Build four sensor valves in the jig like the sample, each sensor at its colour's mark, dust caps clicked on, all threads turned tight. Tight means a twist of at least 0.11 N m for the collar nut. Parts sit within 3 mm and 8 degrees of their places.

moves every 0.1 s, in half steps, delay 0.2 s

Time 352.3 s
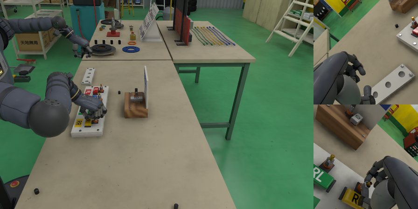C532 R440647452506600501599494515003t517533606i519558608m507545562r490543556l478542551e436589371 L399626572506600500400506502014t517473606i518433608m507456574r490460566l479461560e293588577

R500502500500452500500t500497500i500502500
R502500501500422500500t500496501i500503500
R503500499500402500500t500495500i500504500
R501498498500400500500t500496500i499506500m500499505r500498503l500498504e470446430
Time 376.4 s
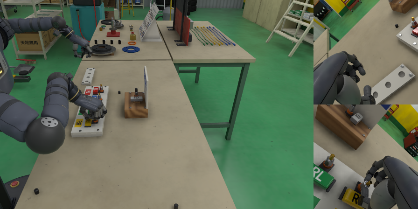C532 R440647452506600501599494515003t518534606i519558608m507545562r490543556l478541551e431601369 L399627572505600500400505502014t517473606i518433608m507456574r490460566l479461560e293587577

R500500500500494500500t500501500i500499500
R500500500500474500500t500499500i500501500
R500500500500452500500t500497501i500503500
R501500498500424500500t500496500i500504499e478458428
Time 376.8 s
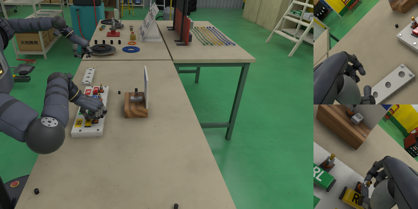C532 R440648452506600501598494517003t518534606i519559608m507545562r490543556l478541551e431601368 L399627572505600500400505502014t517473606i518433608m507456574r490460566l479461560e293587577

R503500499500404500500t500494500i500506500m500499502r500499502l500499502
R500500500500402500500t499497500i499505500m500498507r500497503l500499503
R500500500502410501500i499503500m500498507r500498506e487438459
R502498501502418501500m500499507r500500504l501499505
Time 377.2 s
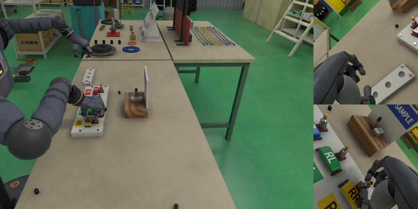C532 R440648452505600502578495563010t518529607i519563608m507545563r490543556l478541551e428593355 L399626572506600500400505502014t517473606i518433608m507456574r490460566l479461560e293587577

R503496502502428501500m500500505r500500503
R502498501502436501500m500500504r500500502l500500503
R502500501502440501500r500500502l500500502
R502500501502438501500r500500502l500500502
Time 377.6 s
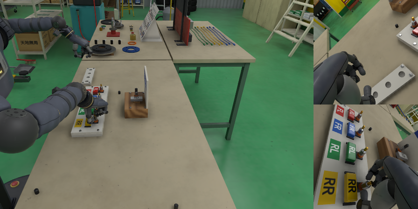C532 R440648453502600504528495596012t517528607i518566608m507543571r490541562l479539557e427581350 L399627572506600500400505502014t517473606i518433608m507456574r490460566l479461560e293587577

R501500503500436500500r500500502e514504523
R499500502500434500500
R498498503499422502500r500500501
R497500501499406502500r500499501e529526564
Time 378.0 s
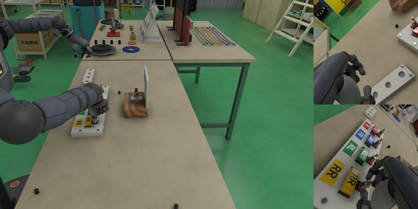C532 R441648453500600505483495598012t517528607i518566608m507543574r490541564l478539559e429579353 L399626572506600500400505502014t517473606i518433608m507456574r490460566l479461560e293588577

R497500501502394501500
R496500502500390500500e534510598
R496500502498390499500
R497498501498390499500e525494612
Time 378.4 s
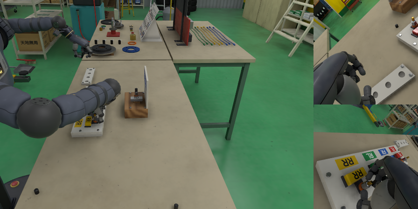C532 R440648453496600504427494568012t517528607i518566608m507543574r490540566l478539559e435584366 L399626572505600501400505502014t517473606i518433608m507456574r490460566l479461560e293587577

R498500499497400501500
R500500500498420499500
R499500497498448499500
R499500497498476499500
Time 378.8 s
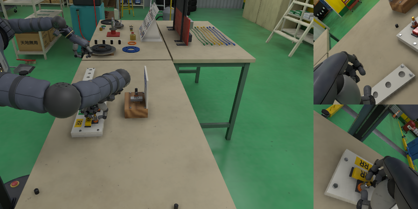C532 R439647453494600500401494489012t517528607i518566608m507543574r490540566l478539559e440584390 L399627572505600500400505502014t517473606i518433608m507456574r490460566l479461560e293588577

hold
hold
R501500498498500499500
Rt500505500i500495500
